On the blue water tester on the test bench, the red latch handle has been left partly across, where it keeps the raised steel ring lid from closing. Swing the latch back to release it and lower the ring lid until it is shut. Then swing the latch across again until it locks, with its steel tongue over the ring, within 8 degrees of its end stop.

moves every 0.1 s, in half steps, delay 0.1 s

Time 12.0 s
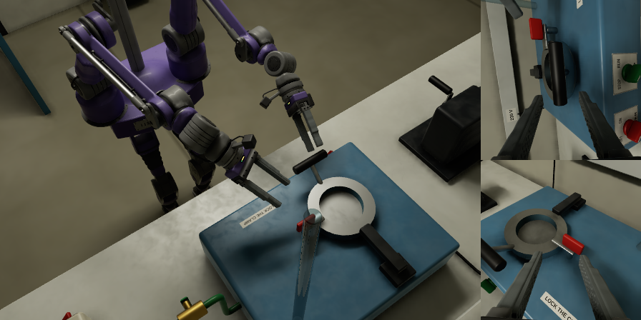C554 R510718383574560470462500407065e393668477 L534727425533546418474588539052e449656544

R479484510 L480474548
R487490504 L488482535
R494496501 L495492517
hold
hold
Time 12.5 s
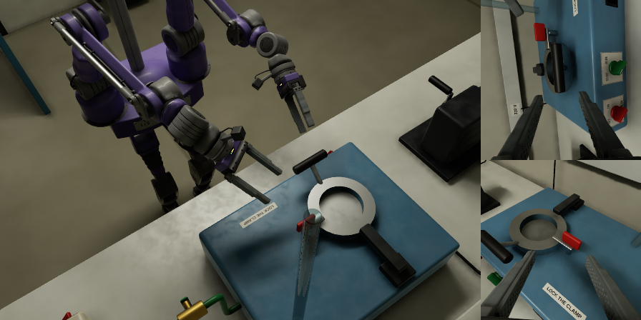C554 R507716384574560470462500407074e390666479 L531723433533546418474588539052e442654550

L500500500
hold
hold
R498502500
hold
hold
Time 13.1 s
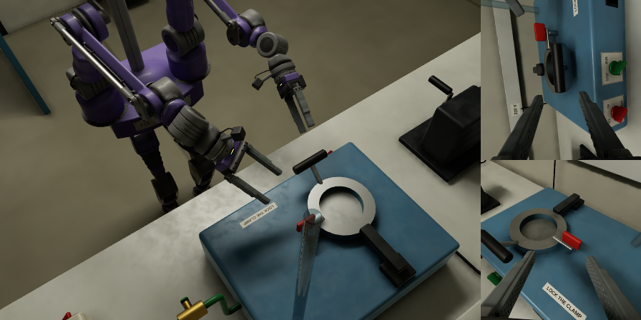C554 R507716384574560470462500407074e390666479 L531723433533546418474588539052e442654551

hold
hold
hold
hold
hold
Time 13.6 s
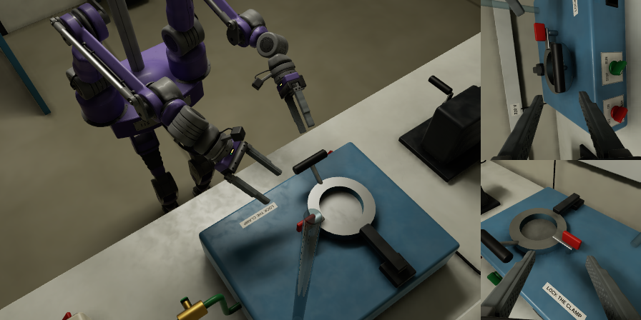C554 R506716384574560470462500407074e390666479 L531723433533546418474588539052e442654550

done
